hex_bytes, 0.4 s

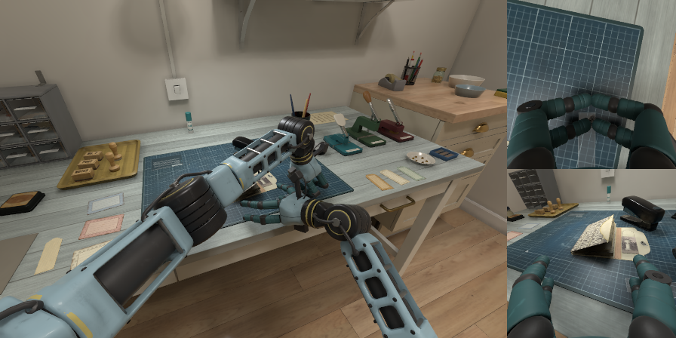R 31 390 452, -66 34 67, 73 10 67, 112, tips 19 -66 131, 19 66 131, -19 66 131, -19 -66 131. L 170 421 544, 32 93 20, 53 0 -84, 0, tips 19 6 108, 19 -7 109, -19 -8 109, -19 9 109. Camera 426, 0 54 84, 100 0 0

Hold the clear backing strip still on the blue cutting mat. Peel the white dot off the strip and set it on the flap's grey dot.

8008008008008008000008008008008008008008008107FF80080080082F80878A800800800FFF800800800800800800800800800800800800
